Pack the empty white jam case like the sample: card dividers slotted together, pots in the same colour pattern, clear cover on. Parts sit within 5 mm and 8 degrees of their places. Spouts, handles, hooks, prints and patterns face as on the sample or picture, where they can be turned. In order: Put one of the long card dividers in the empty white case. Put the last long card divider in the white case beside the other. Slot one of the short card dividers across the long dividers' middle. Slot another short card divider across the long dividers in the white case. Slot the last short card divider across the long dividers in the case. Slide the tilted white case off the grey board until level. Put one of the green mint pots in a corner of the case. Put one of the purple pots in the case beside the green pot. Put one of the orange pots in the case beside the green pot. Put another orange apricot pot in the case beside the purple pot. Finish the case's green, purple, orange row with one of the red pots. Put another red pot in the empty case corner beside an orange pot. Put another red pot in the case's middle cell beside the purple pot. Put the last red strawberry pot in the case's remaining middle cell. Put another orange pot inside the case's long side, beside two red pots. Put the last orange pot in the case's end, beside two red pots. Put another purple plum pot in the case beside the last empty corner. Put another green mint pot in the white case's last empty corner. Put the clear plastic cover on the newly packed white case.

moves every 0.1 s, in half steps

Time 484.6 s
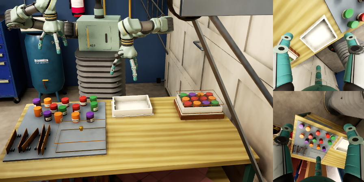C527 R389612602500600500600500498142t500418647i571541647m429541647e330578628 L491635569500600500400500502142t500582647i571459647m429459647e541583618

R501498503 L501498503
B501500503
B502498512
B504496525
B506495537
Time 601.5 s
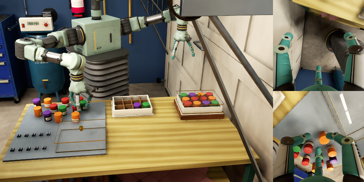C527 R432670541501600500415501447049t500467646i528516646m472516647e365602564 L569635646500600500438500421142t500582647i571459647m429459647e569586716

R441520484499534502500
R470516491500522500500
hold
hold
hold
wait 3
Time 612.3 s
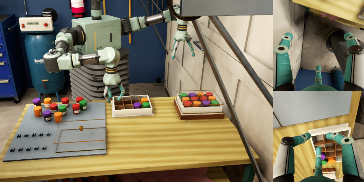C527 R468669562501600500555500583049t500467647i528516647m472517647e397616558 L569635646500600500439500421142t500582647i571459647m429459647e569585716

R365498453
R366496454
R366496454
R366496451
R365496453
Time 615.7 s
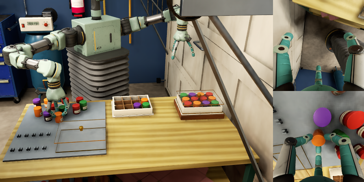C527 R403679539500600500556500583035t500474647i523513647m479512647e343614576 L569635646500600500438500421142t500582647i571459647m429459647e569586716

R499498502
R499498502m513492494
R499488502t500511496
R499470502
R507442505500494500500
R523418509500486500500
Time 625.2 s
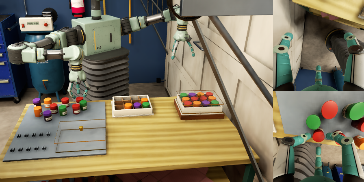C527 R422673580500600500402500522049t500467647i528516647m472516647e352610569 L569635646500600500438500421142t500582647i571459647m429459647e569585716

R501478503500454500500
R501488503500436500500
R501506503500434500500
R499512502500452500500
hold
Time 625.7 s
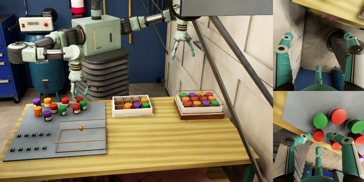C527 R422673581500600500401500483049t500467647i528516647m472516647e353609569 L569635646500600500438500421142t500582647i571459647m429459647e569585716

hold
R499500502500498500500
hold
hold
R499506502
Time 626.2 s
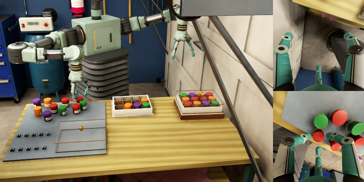C527 R422673580500600500402500481049t500467647i528516647m472516647e353609569 L569635646500600500438500421142t500582647i571459647m429459647e569585716

R499516502
R499524502
R499526502t500504500i496498500m505498500
R499522502t500505500m505497500
R501516503501500498500t500505500i496497500m505497500
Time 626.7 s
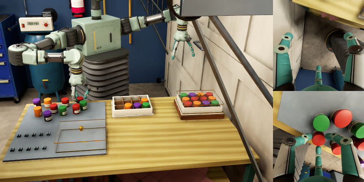C527 R422678580500600500402500481041t500471647i525515647m476514647e353611569 L569635646500600500438500421142t500582647i571459647m429459647e569585716

Rt500505500i496497500m505497500
R499502502t500505500i496497500m505497500
Rt500505500i499500500m501500500
Rt500504498i495498498m506497497
Rt500507496i489494495m511494494
Rt500511495i485491493m516491492
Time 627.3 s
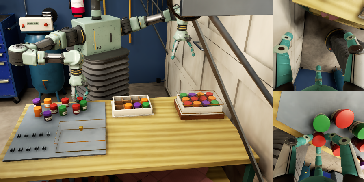C527 R422679581500600500402500481034t500475646i523513646m479512646e353612569 L569635646500600500438500421142t500582647i571459647m429459647e569585716

hold
Rt500510496i486493494m514492494
R499488502
R499474502
R502458501
R501448503
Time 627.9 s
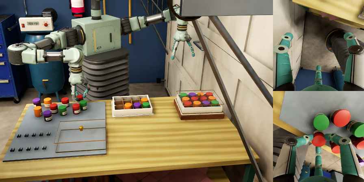C527 R422675580500600500402500481034t500475646i523513646m479512646e352610569 L569635646500600500438500421142t500582647i571459647m429459647e569585716

R501444503
R499444502
R504446501500508500500
R514450497500524500500
R526458494499544502500
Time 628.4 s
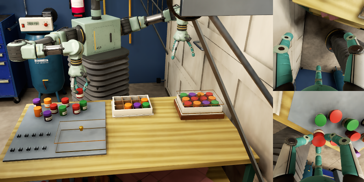C527 R423664580500600500401500489034t500475646i523513646m479512646e353607569 L569635646500600500438500421142t500582647i571459647m429459647e569585716

R536468491499562502500
R544480489500574500500
R548488487500582500500e555496477
R548492487500584500500
R549494485500584500500
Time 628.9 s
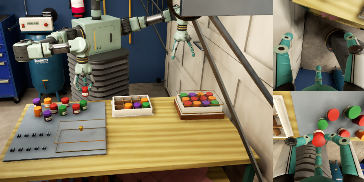C527 R432661577500600500409500542034t500475646i523513646m479512646e362605565 L569635646500600500438500421142t500582647i571459647m429459647e569585716

R548496487500584500500
R551498486498584499500
R551498486498582499500
R551498486498582499500i486492494m514493494
R550498488500584500500
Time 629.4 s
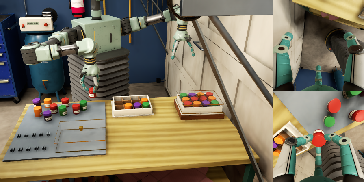C527 R442661574500600500444500583034t500475646i523513646m479512646e373607561 L569635646500600500438500421142t500582647i571459647m429459647e569585716

R548498487500584500500
R548500487500584500500
R549500485498584499500
R551500486498584499500
R551498486500584500500
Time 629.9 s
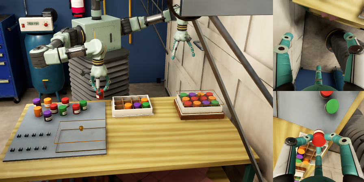C527 R454662570500600500509500600034t500475646i523513646m479512646e384611559 L569635646500600500438500421142t500582647i571459647m429459647e569585716

R550498488500582500500
R548498487500582500500
R548498487498582499500
R549498485498584499500
R549500485498584499500
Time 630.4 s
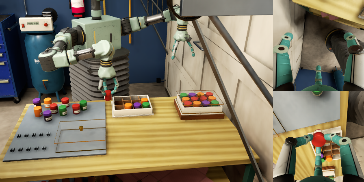C527 R465662567500600500564500577034t500475646i523513646m479512646e395614558 L569635646500600500438500421142t500582647i571459647m429459647e569585716

R548500487500584500500
R548502487501582498500
R548504487501582498500
R548508487498578499500
R545516487500568500500
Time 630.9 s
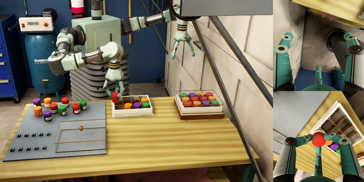C527 R475664564500600500596500528034t500475646i523513646m479512646e405619559 L569635646500600500438500421142t500582647i571459647m429459647e568585716

R536522491498550499500
R521528495
R508526498
R500516500
R497506501500500500500
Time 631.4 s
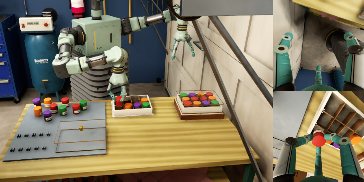C527 R479669563500600500599500511034t500475646i523513646m479512646e410623560 L569635646500600500438500421142t500582647i571459647m429459647e569585716

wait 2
R499496502
R499498502
R497502501
R497508498
R497518498
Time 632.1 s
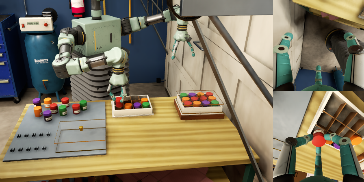C527 R479670563500600500599500511034t500475646i523513646m479512646e410624560 L570635646500600500439500421142t500582647i571459647m429459647e569585716

R497526501
R497532501
R499534502
R499530502
R498524503
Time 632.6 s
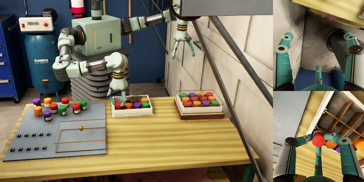C527 R479677562500600500599500511034t500475646i523513646m479512646e409628560 L569635646500600500438500421142t500582647i571459647m429459647e569585716

R497518501
R497510501
hold
hold
R499498502
hold
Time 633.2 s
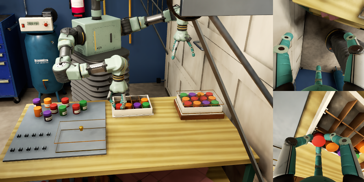C527 R479680562500600500599500511034t500475646i523513646m479512646e409630561 L569635646500600500438500421142t500582647i571459647m429459647e568585716

Rm514494494
hold
Rt500505498i492496497m507497497
R497498501t500499500i499500500m500499500
Rt500498500i501501500m499500500
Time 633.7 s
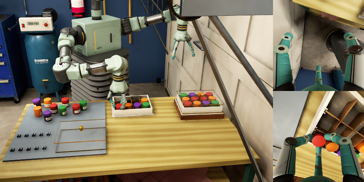C527 R479680562500600500599500511036t500474646i523513646m478512647e409630561 L569635646500600500438500421142t500582647i571459647m429459647e569585716

Rt500497500i502501500m498501500
Rt500497500i503502500m498502500
Rt500498500i502501500
Rm497502500
Rt500499500
hold
R499498502i500501500
hold
R499494502
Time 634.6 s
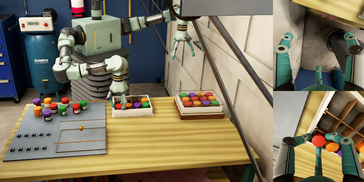C527 R479680562500600500599500511044t500470646i526515647m474515647e409630561 L569635646500600500438500421142t500582647i571459647m429459647e569585716

R496482502
R496464502
R476450500500498500500t500497500i502501500m498501500
R441446498500492500500
R403456496500484500500
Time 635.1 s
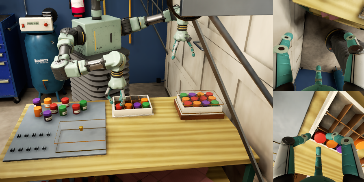C527 R476673562500600500599500513048t500468646i527516647m472516647e406626560 L570635646500600500438500421142t500582647i571459647m429459647e568585716

R376470497500478500500
R362484495500474500500
R358492494502472501500
R358494494502470501500
R359494497502470501500
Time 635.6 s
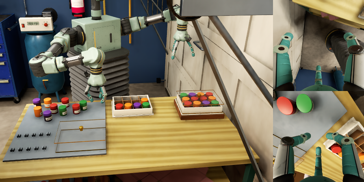C527 R448669561500600500595500531049t500467646i528516647m472516647e379622560 L569635646500600500438500421142t500582647i571459647m429459647e568585716

R363498498500470500500
R370504498500472500500
R392510498500474500500
R423518498502478501500
R456518501502482501500
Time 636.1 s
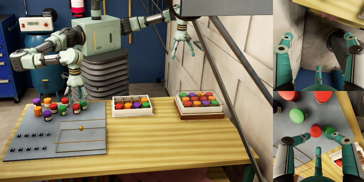C527 R425671560501600500588499548049t500467646i528516647m472516647e353618569 L569635646500600500439500421142t500582647i571459647m429459647e569585716

R480512501
hold
hold
R499498502
hold
R499500502
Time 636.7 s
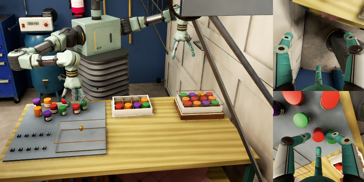C527 R421673560500600501585500553049t500467646i528516647m472516647e351618571 L569635646500600500438500421142t500582647i571459647m429459647e569585716

R499506502
R499514502498502499500
R499522502
R499526502t500503500i496498500m504498500
R499522502t500504500i496497500m504497500
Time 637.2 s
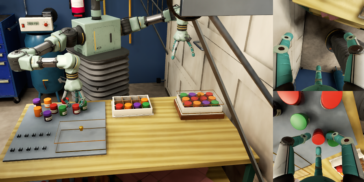C527 R421677560501600500585499552046t500469646i526516647m473515647e351620571 L569635646500600500438500421142t500582647i571459647m429459647e569585716

R499516502t500504500i496497500m504497500
R499508502t500504500i496497500m504497500
Rt500504500i496497500m505498500
R499500502t500504501i495498500m505498500
Rt500499500i498500499m502500499
Rt500504498i493497497m506497497
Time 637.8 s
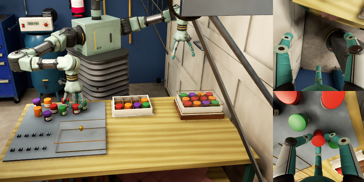C527 R421679560501600500585499552036t500473647i523513647m477513647e351621571 L569635646500600500438500421142t500582647i571459647m429459647e569585716

Rt500508497i488494495m511493495
Rt500511496i486492494m514492494
hold
R499488502
R499468502
R501440503
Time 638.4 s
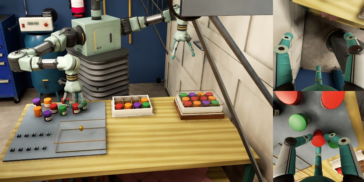C527 R420678560500600500585500552034t500474646i522512646m478512646e351620571 L569635646500600500438500421142t500582647i571459647m429459647e569585716

R503414502
R520408509499492502500
R550422520499476502500
R579446530502456501500
R599470536502440501500
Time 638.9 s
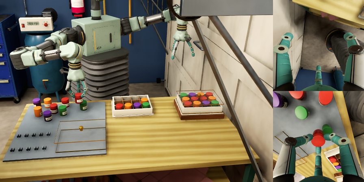C527 R427662562500600500579500562034t500474646i522512646m478512646e358616567 L569635646500600500438500421142t500582647i571459647m429459647e568585716

R608486538500428500500
R608496541500422500500
R608498541498420499500
R608498541500420500500
R608498541500420500500
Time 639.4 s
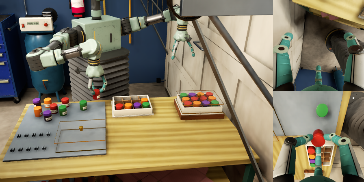C527 R450661570500600500535500594034t500474646i522512646m478512646e382615559 L569635646500600500438500421142t500582647i571459647m429459647e569585716

R610500542501420498500
R608500541501420498500
R608500541499420497500
R608498541498422499500
R608498541498422499500
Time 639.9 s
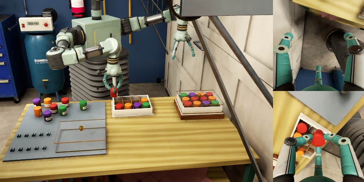C527 R473662578500600500477500597034t500474646i522512646m478512646e407611558 L569635646500600500438500421142t500582647i571459647m429459647e569585716

R608498541500420500500
R608498538501420498500
R608500538501420498500
R606500539499420497500
R605506538499426497500
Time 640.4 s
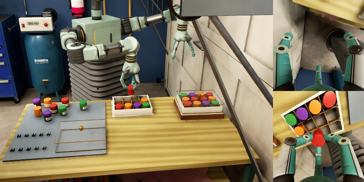C527 R497662586499600500427499568034t500474646i522512646m478512646e430607564 L570635646500600500438500421142t500582647i571459647m429459647e568585716

R599516536498436499500
R577526529498454499500
R548532519498474499500
R519530508501488498500
hold
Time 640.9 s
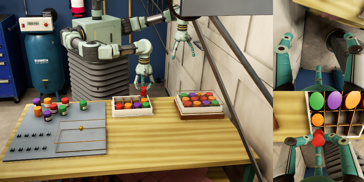C527 R512668591499600500409500542034t500474646i522512646m478512646e445608571 L570635646500600500439500421142t500582647i571459647m429459647e568585716

hold
hold
hold
hold
hold
